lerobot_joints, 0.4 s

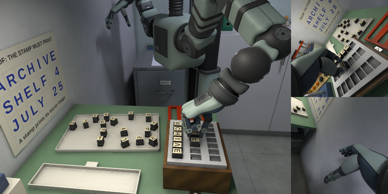R joints 170 41 88 142 80 -41 14, 282 -139 251, 0 0 -100, 100 0 0, 81, tips 13 -10 103, 18 89 104, 3 90 105, -11 90 102. L joints 159 36 -80 91 -71 -37 -60, 298 554 98, 0 2 -100, -87 49 1, 7, tips 13 -25 104, 13 -51 105, 6 -38 53, -8 -36 47. Torso joints 606. Base. Camera 547 906 425, -30 -83 -47, -93 37 -5
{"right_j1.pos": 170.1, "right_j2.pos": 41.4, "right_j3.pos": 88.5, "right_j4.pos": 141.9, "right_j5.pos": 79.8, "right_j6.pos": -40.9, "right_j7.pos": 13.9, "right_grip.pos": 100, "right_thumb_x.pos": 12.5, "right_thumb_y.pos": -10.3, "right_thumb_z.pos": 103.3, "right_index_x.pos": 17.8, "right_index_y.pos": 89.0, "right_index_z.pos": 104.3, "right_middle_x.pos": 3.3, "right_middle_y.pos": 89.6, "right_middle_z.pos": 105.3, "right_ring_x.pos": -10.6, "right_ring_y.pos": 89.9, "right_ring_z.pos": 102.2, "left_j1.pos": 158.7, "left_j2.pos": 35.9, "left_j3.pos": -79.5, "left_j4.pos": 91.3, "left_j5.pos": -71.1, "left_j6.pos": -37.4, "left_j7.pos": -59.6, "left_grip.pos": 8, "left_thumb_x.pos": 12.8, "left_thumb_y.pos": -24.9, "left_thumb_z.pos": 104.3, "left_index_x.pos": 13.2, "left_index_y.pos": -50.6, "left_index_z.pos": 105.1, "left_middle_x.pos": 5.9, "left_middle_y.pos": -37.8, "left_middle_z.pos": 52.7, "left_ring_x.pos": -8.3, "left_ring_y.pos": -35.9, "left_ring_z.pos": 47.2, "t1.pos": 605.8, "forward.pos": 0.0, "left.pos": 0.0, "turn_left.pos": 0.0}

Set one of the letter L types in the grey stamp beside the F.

{"right_j1.pos": 170.1, "right_j2.pos": 41.3, "right_j3.pos": 88.4, "right_j4.pos": 141.7, "right_j5.pos": 79.8, "right_j6.pos": -40.9, "right_j7.pos": 13.8, "right_grip.pos": 100, "right_thumb_x.pos": 12.5, "right_thumb_y.pos": -10.3, "right_thumb_z.pos": 103.3, "right_index_x.pos": 17.8, "right_index_y.pos": 89.0, "right_index_z.pos": 104.3, "right_middle_x.pos": 3.3, "right_middle_y.pos": 89.6, "right_middle_z.pos": 105.3, "right_ring_x.pos": -10.6, "right_ring_y.pos": 89.9, "right_ring_z.pos": 102.2, "left_j1.pos": 157.4, "left_j2.pos": 36.8, "left_j3.pos": -79.1, "left_j4.pos": 91.7, "left_j5.pos": -70.5, "left_j6.pos": -36.2, "left_j7.pos": -61.1, "left_grip.pos": 0, "left_thumb_x.pos": 16.7, "left_thumb_y.pos": -51.5, "left_thumb_z.pos": 92.5, "left_index_x.pos": 18.2, "left_index_y.pos": -25.6, "left_index_z.pos": 93.1, "left_middle_x.pos": 5.8, "left_middle_y.pos": -37.3, "left_middle_z.pos": 53.1, "left_ring_x.pos": -8.3, "left_ring_y.pos": -35.5, "left_ring_z.pos": 47.1, "t1.pos": 605.5, "forward.pos": -0.1, "left.pos": 0.0, "turn_left.pos": 0.0}
